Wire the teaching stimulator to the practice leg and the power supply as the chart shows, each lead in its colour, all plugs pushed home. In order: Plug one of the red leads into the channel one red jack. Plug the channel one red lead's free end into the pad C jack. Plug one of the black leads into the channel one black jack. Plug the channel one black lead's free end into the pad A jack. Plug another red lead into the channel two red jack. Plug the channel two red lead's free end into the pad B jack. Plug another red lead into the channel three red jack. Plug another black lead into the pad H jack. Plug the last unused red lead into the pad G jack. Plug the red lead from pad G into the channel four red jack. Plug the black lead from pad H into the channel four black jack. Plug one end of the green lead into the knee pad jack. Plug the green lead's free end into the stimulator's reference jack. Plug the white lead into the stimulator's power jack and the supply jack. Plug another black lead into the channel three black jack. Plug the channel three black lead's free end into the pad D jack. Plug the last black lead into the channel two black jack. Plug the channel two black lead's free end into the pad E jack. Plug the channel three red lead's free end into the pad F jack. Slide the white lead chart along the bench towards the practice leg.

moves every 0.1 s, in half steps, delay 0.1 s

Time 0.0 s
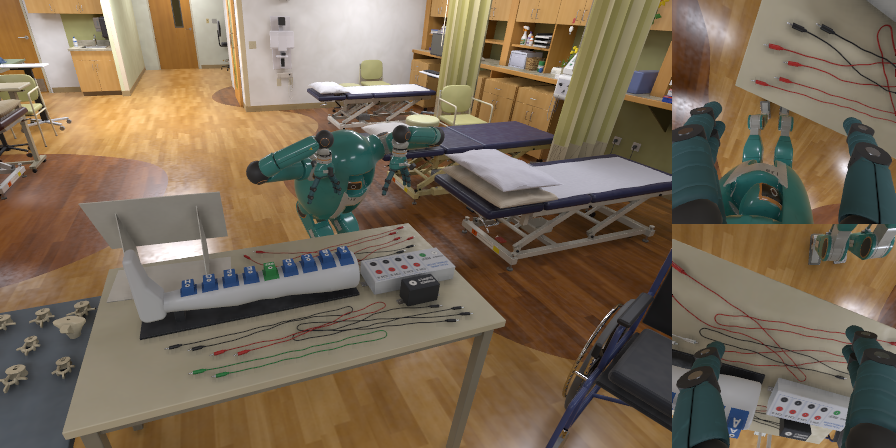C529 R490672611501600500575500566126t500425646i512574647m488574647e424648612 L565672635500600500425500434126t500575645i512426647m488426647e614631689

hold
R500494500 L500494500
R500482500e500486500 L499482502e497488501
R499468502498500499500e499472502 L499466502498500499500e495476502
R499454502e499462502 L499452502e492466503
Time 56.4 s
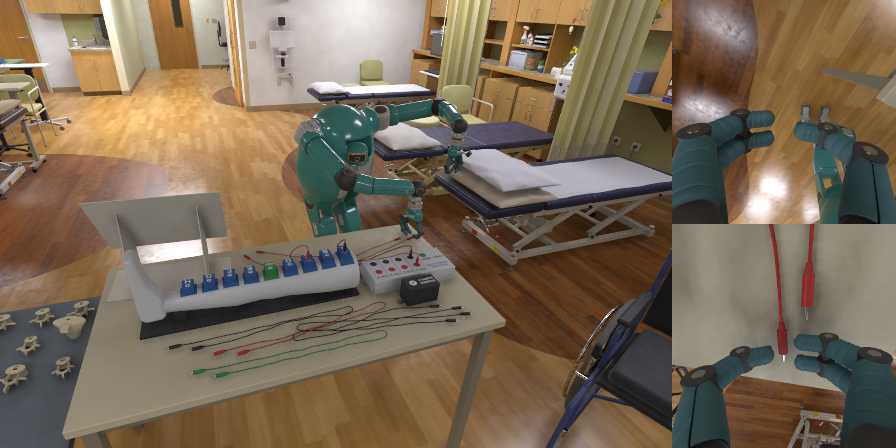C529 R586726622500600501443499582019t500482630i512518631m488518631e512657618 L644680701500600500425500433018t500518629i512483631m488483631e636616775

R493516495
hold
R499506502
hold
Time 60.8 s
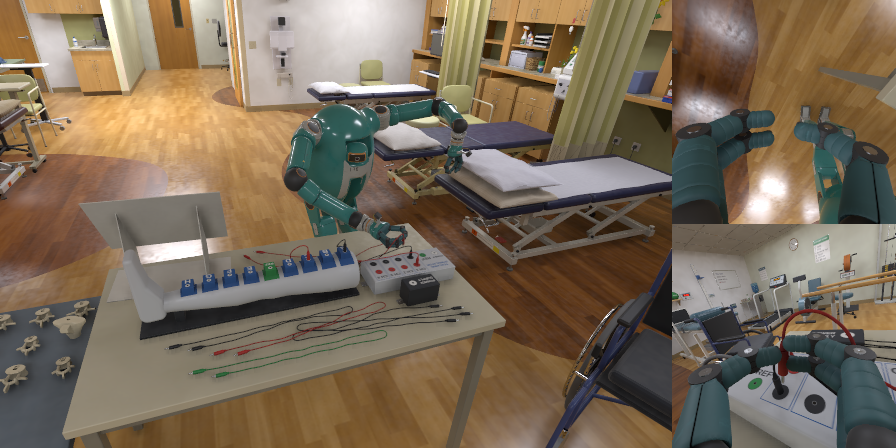C529 R567694557575499434434508425002t500489629i512507630m488509630e463650603 L644680701500600500425500433018t500518629i512483631m488483631e636616775

R503526427479502519500
R502536455492502509500
R500526480
R500508496
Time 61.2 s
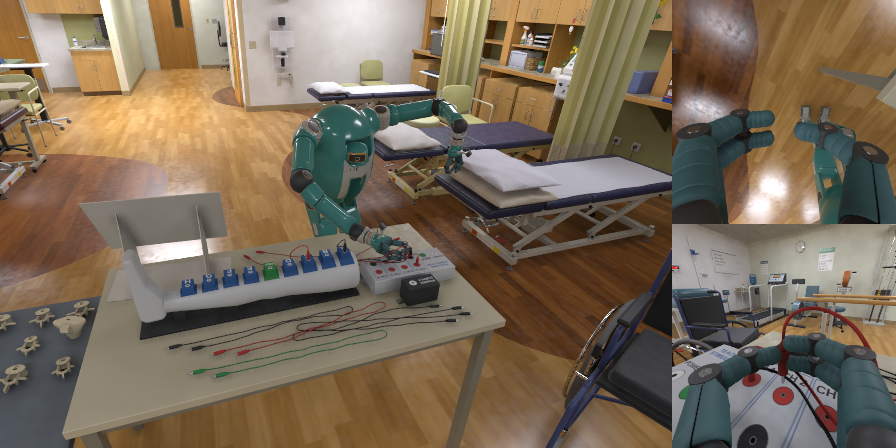C529 R567699546575499434434494425002t500489629i512507630m488509630e467653603 L644681701500600500425500433018t500518629i512483631m488483631e636616775

hold
hold
R500482500
R500466500e492472492
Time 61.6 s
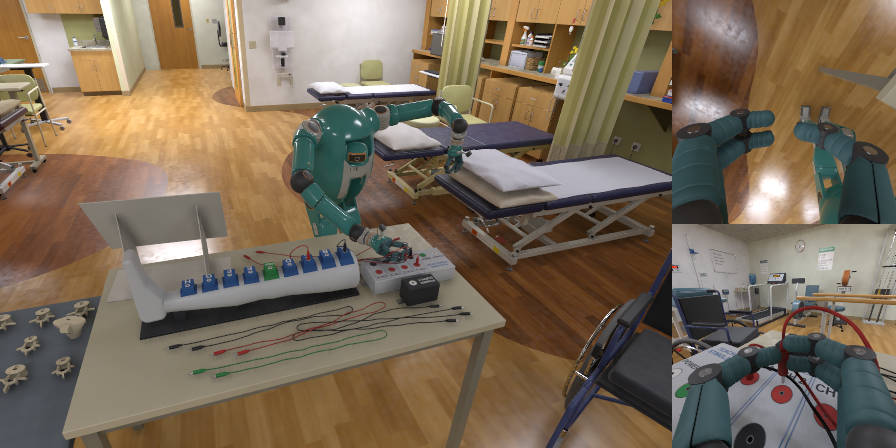C529 R567700546575499434434494425002t500489629i512507630m488509630e468654603 L644680701500600500425500433018t500518629i512483631m488483631e636616775

R500458500
R500462500
R500476500
R500492500
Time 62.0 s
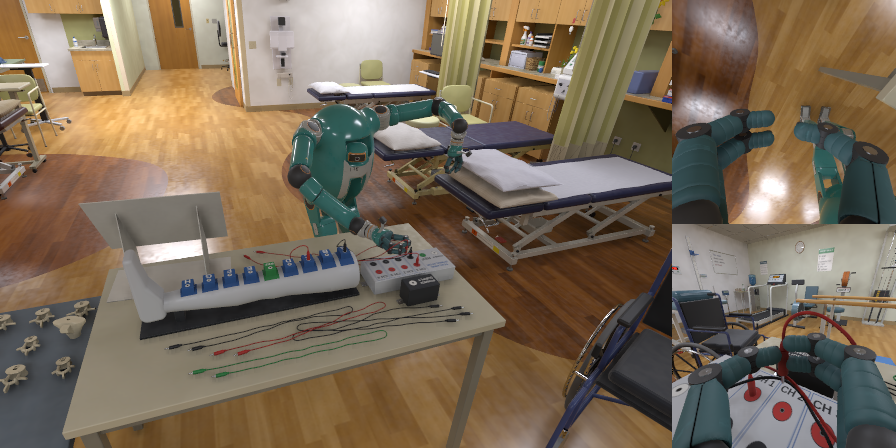C529 R567691546575499434434494425002t500489629i512507630m488509630e466648602 L644680701500600500425500433018t500518629i512483631m488483631e636616775

hold
hold
hold
hold
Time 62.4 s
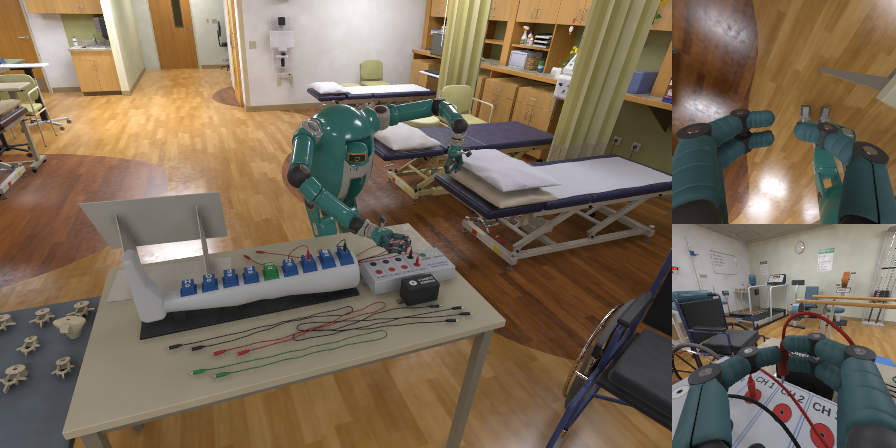C529 R567691546575499434434494425002t500489629i512507630m488509630e465647602 L644680701500600500425500433018t500518629i512483631m488483631e636616775

hold
R492508509
R483518519
R485536513
R497548501
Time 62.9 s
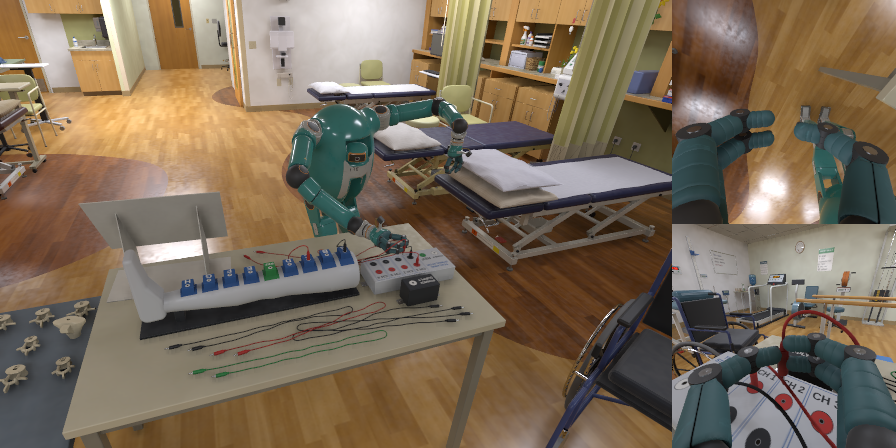C529 R565693549575499434434494425002t500489629i512507630m488509630e464648602 L644680701500600500425500433018t500518629i512483631m488483631e636616775

R511542490
R517526481
R513510486
R504504495500500500500
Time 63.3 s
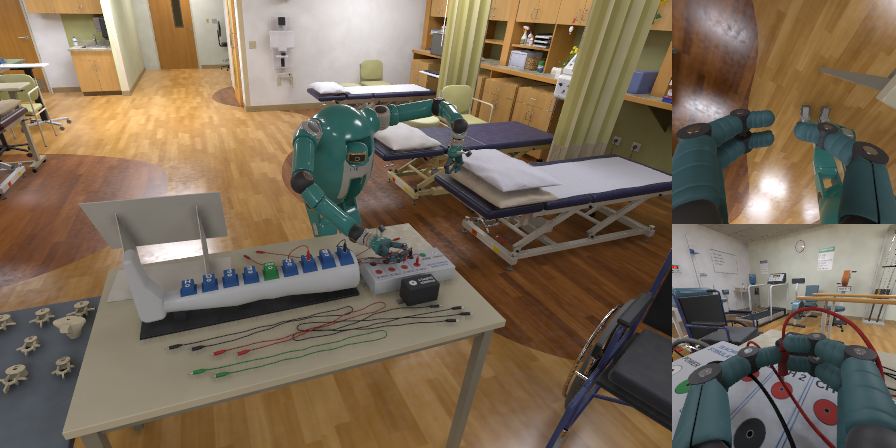C529 R568701546575499434434494425002t500489629i512507630m488509630e468654603 L644680701500600500425500433018t500518629i512483631m488483631e636616775

hold
R500500500
hold
R502506501502500501500
R502512501
